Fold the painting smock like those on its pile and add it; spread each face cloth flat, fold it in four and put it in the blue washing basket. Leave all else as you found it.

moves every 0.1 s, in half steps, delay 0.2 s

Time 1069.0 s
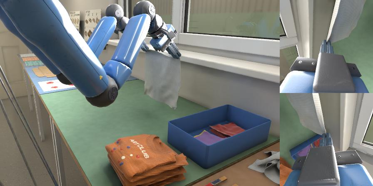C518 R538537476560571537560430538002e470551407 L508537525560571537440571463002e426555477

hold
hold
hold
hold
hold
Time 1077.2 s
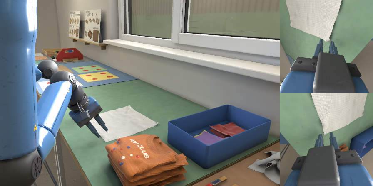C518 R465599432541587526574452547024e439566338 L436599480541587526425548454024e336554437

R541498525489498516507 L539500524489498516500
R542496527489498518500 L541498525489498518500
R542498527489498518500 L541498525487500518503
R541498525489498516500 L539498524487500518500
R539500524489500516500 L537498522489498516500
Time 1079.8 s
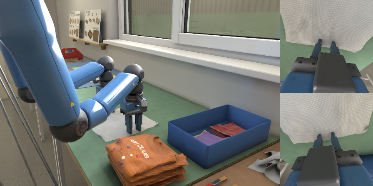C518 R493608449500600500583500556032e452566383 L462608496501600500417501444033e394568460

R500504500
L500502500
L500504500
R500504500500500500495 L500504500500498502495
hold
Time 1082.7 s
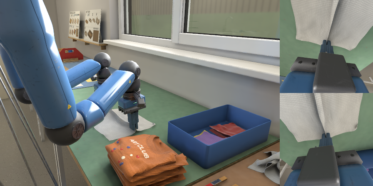C518 R493604449506600504583493555003e450567380 L462604496506600504417507445002e391569458

R499466496508500489500 L498468498508500489500
R499466496508502489500 L499466496508500489500
R497464495508502489500 L499464496508500489500
R497464495508500487500 L499464496508502487500
R497466495508500487500 L499466496508502487500
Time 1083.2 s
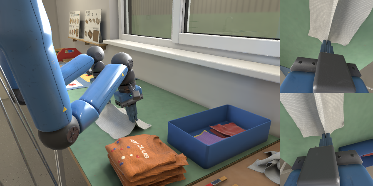C518 R493594448517598512582479553003e447568377 L462594496518598511418521446002e387569456

R497468495506500489500 L499468496508500489500
R497470495506502489500 L499468496508500489500
R497472493508502489500 L499470496506502489500
R495472493508502487500 L497472495506502489500
R495470493508502487500 L497472495508502487500
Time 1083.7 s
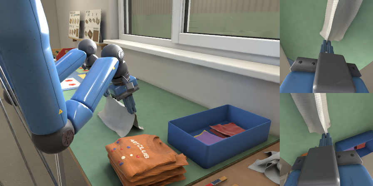C518 R492585447528594518579466551003e445568373 L462585495529594519421534449002e383569454

R495472493508500489500 L497472495508502487500
R495476495506500491500 L497476495508500489500
R496482497503502492500 L499482496505500493500
R500488498503502494500 L500488498
R500492498 L500492500500500498500
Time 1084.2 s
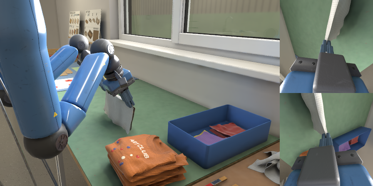C518 R491577445538589524576455547003e442569369 L461577493539589524425546453002e377569452

R500496500 L500494500
R500498500
hold
R500502500 L502504500
R502508502 L504508503
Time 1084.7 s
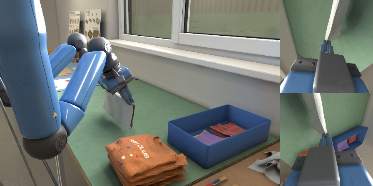C518 R491575445541588525575452546003e442569369 L461575493541588525425548454002e377569451

R504514503497500504500 L504514503499500504500
R506518503 L506518503497500506500
R507520505497500504500 L507520505497500504500
R509518506497500506500 L507518505497500504500
R513514506497500508500 L511516506497500506500
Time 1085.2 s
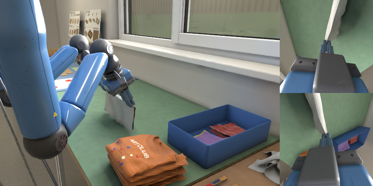C518 R492578445539589524576454546003e442569369 L462578494539589524424546453002e378569452

R517514509497500508500 L517514509495500507500
R520514513495500507500 L522512514495500507500
R524512516495500507500 L524512516495500507500
R526512516495500507500 L526512516495500507500
R526512514497500508500 L526512516497500508500
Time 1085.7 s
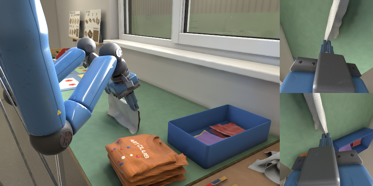C518 R495582447534592521578460548003e445568374 L465582496534592521422540452002e384569455

R524514514497500508500 L522514514497500508500
R522518514495500507500 L522516514495500507500
R522518514495500507500 L522518514495500507500
R522520514497500508500 L522520514495500507500
R520520513497500506500 L522522514497500508500
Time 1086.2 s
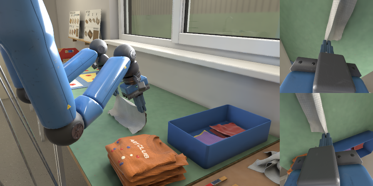C518 R502587452526595516581469550003e451567381 L473587500527595516419531450002e394568459

R522520514495500505500 L522522514497500508500
R522522514495500507500 L522522512495500507500
R522522514494500509500 L522522514495500507500
R522522514494500511500 L522522514494500509500
R524522514494500511500 L524522514494500511500
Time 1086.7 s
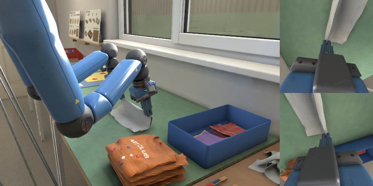C518 R509593456520597512583477551003e456564387 L479593504519597512417523449002e402566464

R526524514494500511500 L526524516492500511500
R524524514492500511500 L524524516492500511500
R524522516492500511500 L524520514494500511500
R522518516494500511500 L522518514494500511500
R522514514494500511500 L522516514492500511500
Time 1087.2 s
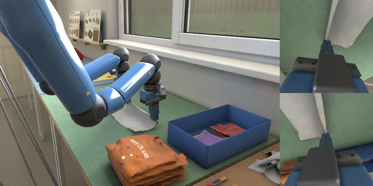C518 R515600460509599505585489552003e463560394 L486600508509599506416511447002e412563469

R522512512494500509500 L522512514492500511500
R522512514494500509500 L522510514494500509500
R520510513494500509500 L520510513495500507500
R515506508497500506500 L515506510497500506500
R509502506497500504500 L509502506497500504500
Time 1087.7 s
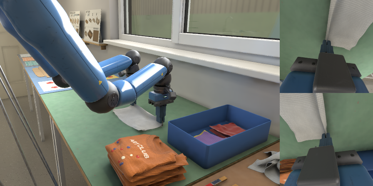C518 R522604464499600499585501552003e472553403 L492604512499600499415499447002e423557475

R506500503 L504500501
L502500500500500502500
L500500500
hold
hold
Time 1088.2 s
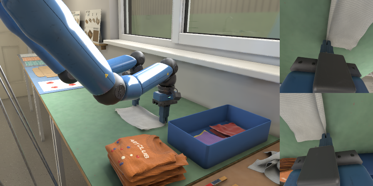C518 R524605466495600497585505552003e476549406 L495605514495600497415494447002e427553478

hold
R500498500500500500510 L502498500500500500510
R502498502500500500516 L504496503500500498516
R506496503 L506496503
R508494503500498498524 L506494503500500498522
R509490506 L507492505
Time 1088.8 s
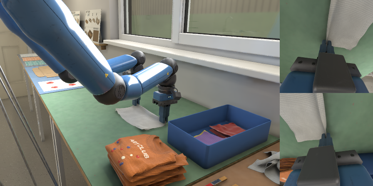C518 R525605466495600497585505552011e476549406 L495605514496600497415495447013e427553478

R507490505502500498500 L507490505502502498500
R505486505503504496500 L507488505503500496500
R506482503503508496500 L505482505503500494500
R506478503503512494500 L503478507503500494500
R506476503503516494500 L503474507505500493500
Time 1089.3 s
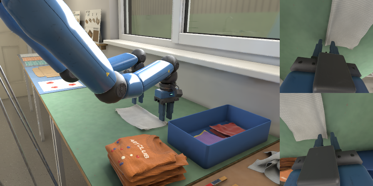C518 R527602467498600499586502551028e477548407 L497602516498600499415498448028e428552479

R504478503503518494500 L501474506505500493500
R502480502505520495504 L497476506503500492500
R497484504503520496500 L495480507503500492500
R495488503502520498509 L493482507505500495500
R489492504502524498500 L487482506505500495500
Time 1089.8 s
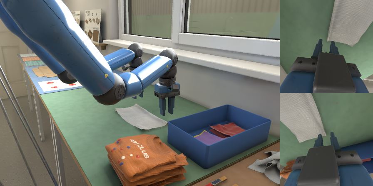C518 R528597468503600502593497536030e476549406 L497596518505600503415506448028e426554478

R485494508502526498504 L483482505505500493500
R480492511502526498500 L479482507505500493500
R478492511502528500505 L475482506503500492503
R476494512502528500500 L473484506503500492500
R475496514502528500504 L471488505503500494500
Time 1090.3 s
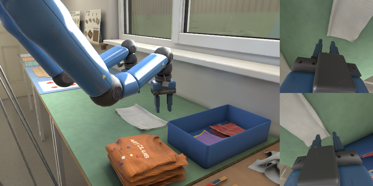C518 R524594470505600503599495513046e474550406 L493591519512599507416514448028e421557477

R473498514502530500500 L471488505505500495500
R474498512502530500503 L469490505505500495500
R476500512502530500500 L469494503503500494500
R474502512502532500503 L469494503503500494500
R472502512502532502500 L467498503503500496500
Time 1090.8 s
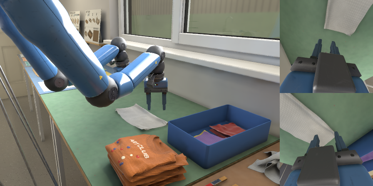C518 R517594474506600503599495485053e470551407 L485588521518598511417521449031e414561474

R469504513502534502504 L465500501503500496500
R469506515502534502500 L460500498503500496500
R469508513502534502503 L454500497503500496500
R469508513502534502500 L450500496503500496500
R471508514502532502503 L450500494503500496500
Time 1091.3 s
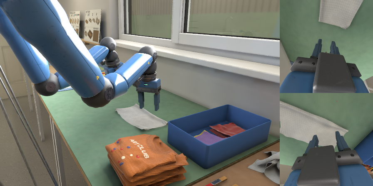C518 R509595478505600503589497454063e467552408 L475587521522597513418526449031e405565471

R475508514502530502500 L452500494503500496500
R480510513502528502500 L454500495
R482512511500528502500 L461500494500500498500
R482512509500526502500 L466500495502500498500
R484514510499524504500 L476500496502500498500
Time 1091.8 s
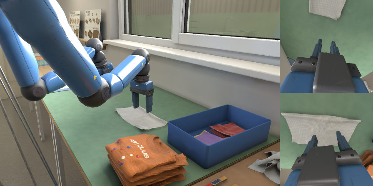C518 R502598481504600503571499430066e464552409 L462587519525596515419530450031e394568464

R487518508499524504500 L484498499
R491516507499520504500
R493518505497514504500 L498500500
R495518503498508502500
R495518503500504502500
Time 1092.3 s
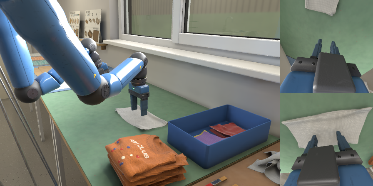C518 R499602484501600501554500416066e463551411 L457587519526595516419531450031e390569461

R496514501
R498510500
hold
hold
R500500500500502500500
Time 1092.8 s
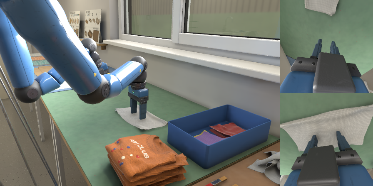C518 R498606484500600500552500414066e463551412 L457587519526595516419531450031e390569461

hold
R500498500500500500500
R500498500
R500502498
R503506496
R502506498
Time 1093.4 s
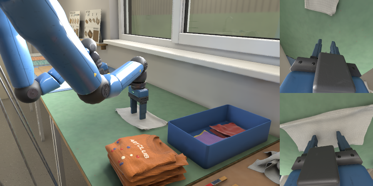C518 R498606484500600500551500414066e463551412 L457587519526595516419531450031e390569461

R500506500
R498504500
R498504500500500500492
hold
R500504500
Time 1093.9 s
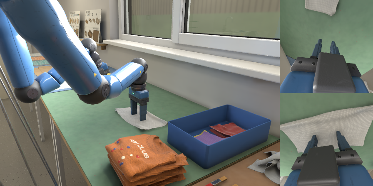C518 R498608484500600500551500414066e463551412 L457587519526595516419531450031e390568461

R500506500
hold
hold
R500506498500500500492
hold
hold
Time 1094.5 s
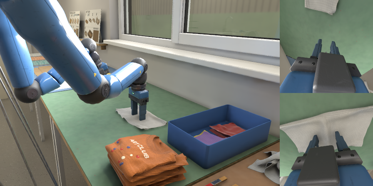C518 R498608484500600500551500414058e463551412 L457587519526595516419531450031e390568461

hold
R498506498500500500493
hold
hold
hold
R500506500500500502492
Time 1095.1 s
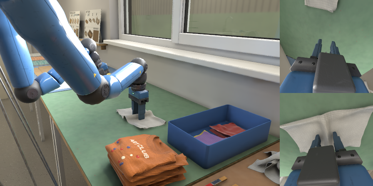C518 R498608484500600501551500414044e463551411 L457587519526595516419531450031e390569461

hold
hold
hold
R500506498500500500493
hold
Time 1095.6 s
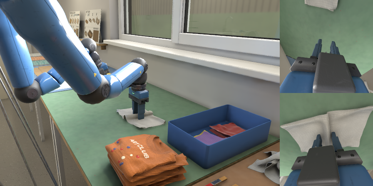C518 R498608484500600500551501414036e463551412 L457587519526595516419531450031e390569461

hold
hold
R498506500500500500492
hold
hold
hold
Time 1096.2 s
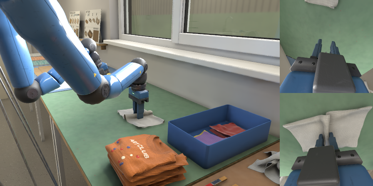C518 R498608484500600501551500414022e463551412 L457587519526595516419531450031e390569461

R500506498500500500492
hold
R500506498500500500494
hold
R500506500500500502494
R500506500498500502494
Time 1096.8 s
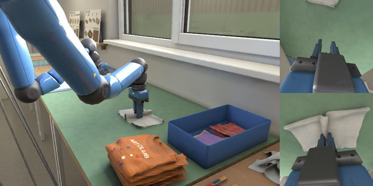C518 R498608484500600501551501414012e463551411 L457587519526595516419531450031e390569461

R500506498498500500495
hold
hold
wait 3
R500502500
R500504500
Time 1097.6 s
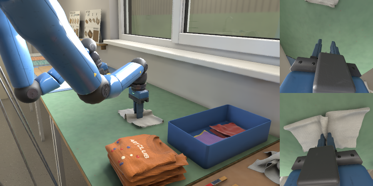C518 R498608484500600500551500414011e463551412 L457587519526595516419531450031e390569461

R500504500
R498500498
R500494498
R500488500502500498500
R500478500503500496500
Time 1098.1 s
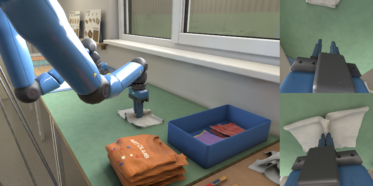C518 R498607484500600500551500414004e463551412 L457587519526595516419531450031e390569461

R500470500
R500468500503500496500
R500470500503500496500
R500478500501500496500
R502484500
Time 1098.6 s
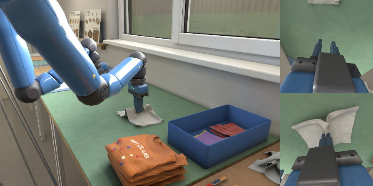C518 R498601484503600502551501414004e463552411 L457587519526595516419531450031e390569461

hold
R500498500
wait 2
R500492500502500498500
R500486500503500496500
R502478500503498494500
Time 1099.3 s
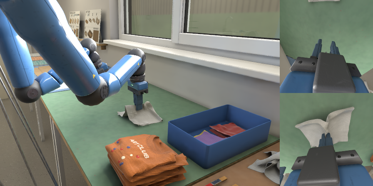C518 R498598484504600502551500414004e462552411 L457587519526595516419531450031e390569461

R504470501505498493500
R504466503505500493500
R504466503505500493500
R504468503506500491500
R506470501504498490500
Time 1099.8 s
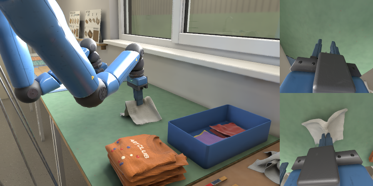C518 R499591484510599506552501414004e461553410 L457587519526595516419531450031e390569461

R508468501503498492500
R510466502505500493500
R510468500506500491500
R508472499503500492500
R506478501503500494500
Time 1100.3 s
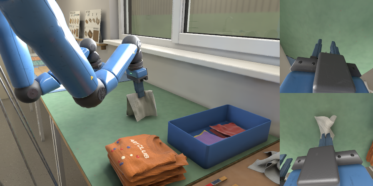C518 R501582485517598511552501415004e460553410 L457587519526595516419531450031e390569461

R506484501
hold
hold
hold
hold
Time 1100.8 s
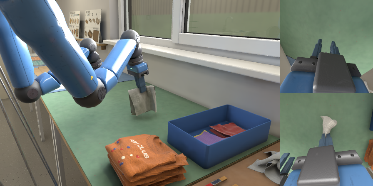C518 R503577485522597514552500415004e460553410 L457587519526595516419531450031e390569461

hold
hold
hold
hold
hold
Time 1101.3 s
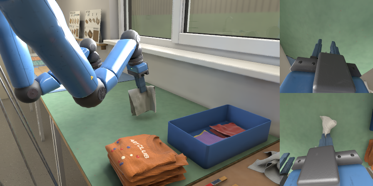C518 R503577485522597514553500415004e460553410 L457587519526595516419531450031e390569461

hold
hold
hold
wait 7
R504498501
R510498502
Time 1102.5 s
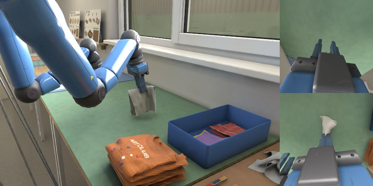C518 R503577485522597514553500415004e460553410 L457587519526595516419531450031e390569461

R520496503
R526496502
R532494503
R536496504
R536496502
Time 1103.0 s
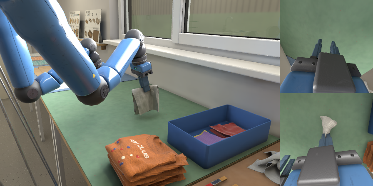C518 R508577485522597514553500415004e463551411 L457587519526595516419531450031e390569461

R538496502500500502500
R538498502
R540500500
R545500499
R549498498
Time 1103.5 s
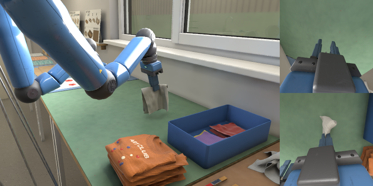C518 R518576486520597513553500415004e468548413 L457587519526595516419531450031e390569461

R551498496500498502500
R553500496
R553498496
R552498494
R550498492502502500500
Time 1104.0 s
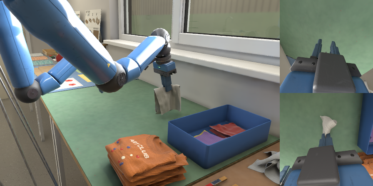C518 R532576485519597513553501415004e476543415 L457587519526595516419531450031e390569461

R550498492
R551500488502500500500
R553502486
R553506484502500502500
R554506482
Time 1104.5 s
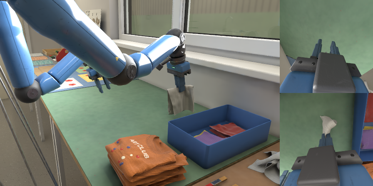C518 R547576483519597514553502415004e484537415 L457587519526595516419531450031e390569461

R550506482504498501500
R545506483504498501500
R534504487
R522502491
L500500500
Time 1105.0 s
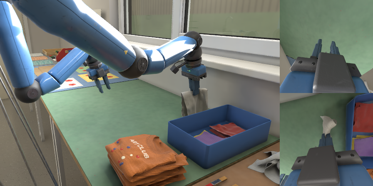C518 R560578478517597516554505416004e492531414 L457587519526595516419531450031e390569461

R502498498
R500498500
hold
hold
hold
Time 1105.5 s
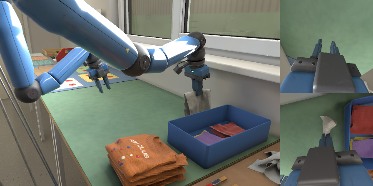C518 R562578478517597516554505416004e494530414 L457587519526595516419531450031e390569461

hold
hold
hold
hold
hold
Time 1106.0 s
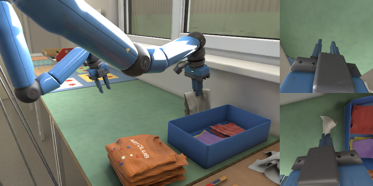C518 R562578478517597516554505416004e494530414 L457587519526595516419531450031e390569461

hold
hold
R500500498
R503502494502500502500
R506504487503500505500
R510506477503500505500
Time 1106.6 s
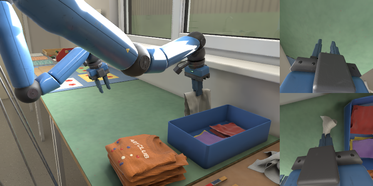C518 R562579478517597516554505416004e494530414 L457587519526595516419531450031e390569461

R513508470505500507500
R516510466505500507500
R516508466505500505500
R515506468504500503500
R515504470504500503500
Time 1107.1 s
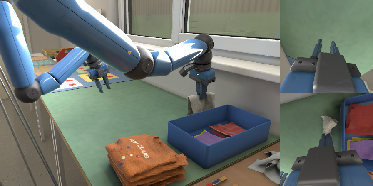C518 R565581471512597520553511416004e497531409 L457587519526595516419531450031e390569461

R515502470504500503500
R515502470504498503500
R517502472504500503500
R517502470504500503500
R517502470504500503500
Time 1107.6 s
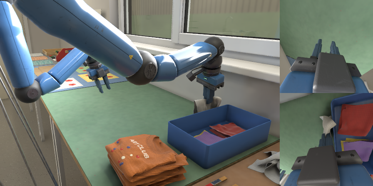C518 R570582463509597524553516417004e499534403 L457587519526595516419531450031e390569461

R517502470504500501500
R519500473504500501500
R517500472
R517500472502500502500
R517502472
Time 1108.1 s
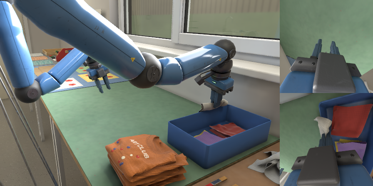C518 R575583455507596528553520417004e501534398 L457587519526595516419531450031e390569461

R519504473
R516506474
R516506474
R516506476
R513506482
